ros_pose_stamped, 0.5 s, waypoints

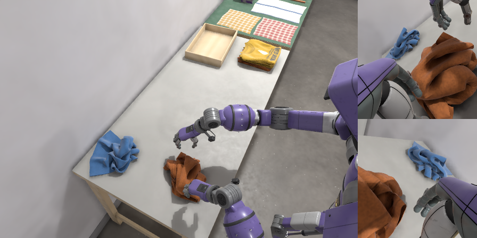R 637 -95 77, -1 0 -100, 91 42 -1, 51, tips 15 14 124, 21 80 125, 4 80 125, -12 81 122. L 498 103 78, 10 -1 -100, -98 14 -10, 34, tips 15 -23 124, 21 -72 125, 4 -72 125, -13 -72 122. Base. Camera 384 504 1091, 27 -56 -78, -90 -43 0
right_pose: {position: {x: 0.6371, y: -0.0953, z: 0.0774}, orientation: {x: -0.540, y: -0.842, z: 0.003, w: 0.001}}
right_gripper: {position: 0.0512}
right_thumb: {thumb_x: 0.0149, thumb_y: 0.0138, thumb_z: 0.1244}
right_index: {index_x: 0.0211, index_y: 0.0798, index_z: 0.1254}
right_middle: {middle_x: 0.0042, middle_y: 0.0802, middle_z: 0.1250}
right_ring: {ring_x: -0.0123, ring_y: 0.0809, ring_z: 0.1216}
left_pose: {position: {x: 0.4980, y: 0.1026, z: 0.0776}, orientation: {x: -0.654, y: 0.755, z: -0.036, w: 0.034}}
left_gripper: {position: 0.0339}
left_thumb: {thumb_x: 0.0153, thumb_y: -0.0228, thumb_z: 0.1242}
left_index: {index_x: 0.0209, index_y: -0.0715, index_z: 0.1250}
left_middle: {middle_x: 0.0043, middle_y: -0.0719, middle_z: 0.1249}
left_ring: {ring_x: -0.0127, ring_y: -0.0721, ring_z: 0.1218}
base: {forward: 0.0000, left: 0.0000, turn_left: 0.000}

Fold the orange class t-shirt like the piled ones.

right_pose: {position: {x: 0.6380, y: -0.0947, z: 0.0665}, orientation: {x: -0.540, y: -0.841, z: 0.002, w: 0.000}}
right_gripper: {position: 0.0515}
right_thumb: {thumb_x: 0.0150, thumb_y: 0.0136, thumb_z: 0.1244}
right_index: {index_x: 0.0211, index_y: 0.0800, index_z: 0.1254}
right_middle: {middle_x: 0.0043, middle_y: 0.0800, middle_z: 0.1250}
right_ring: {ring_x: -0.0123, ring_y: 0.0811, ring_z: 0.1216}
left_pose: {position: {x: 0.4997, y: 0.1010, z: 0.0659}, orientation: {x: -0.654, y: 0.755, z: -0.037, w: 0.035}}
left_gripper: {position: 0.0340}
left_thumb: {thumb_x: 0.0155, thumb_y: -0.0225, thumb_z: 0.1243}
left_index: {index_x: 0.0209, index_y: -0.0717, index_z: 0.1250}
left_middle: {middle_x: 0.0043, middle_y: -0.0721, middle_z: 0.1252}
left_ring: {ring_x: -0.0128, ring_y: -0.0720, ring_z: 0.1218}
base: {forward: 0.0000, left: -0.0001, turn_left: 0.000}
